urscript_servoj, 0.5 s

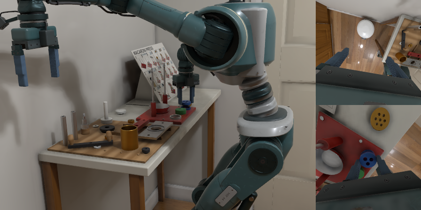R joints 96 73 -124 138 -111 70 -66, 279 -270 52, 1 -1 -100, -72 -69 0, 47. L joints 114 -5 94 82 66 91 103, 421 509 301, 0 0 -100, 0 -100 0, 110. Torso joints 352. Base. Camera -170 1225 455, 35 -90 -26, -93 -36 -3
servoj([1.6811, 1.2818, -2.1688, 2.4145, -1.9448, 1.2293, -1.1454]) # right
rq_move(147) # right
servoj([1.9944, -0.0882, 1.6462, 1.4360, 1.1486, 1.5929, 1.8037]) # left
rq_move(0) # left
set_torso([0.352])
set_base([0.000, 0.000, 0.0000])

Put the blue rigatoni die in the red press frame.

servoj([1.6439, 1.2556, -2.1791, 2.3923, -1.9818, 1.1991, -1.1248]) # right
rq_move(170) # right
set_base([0.000, 0.000, 0.0001])
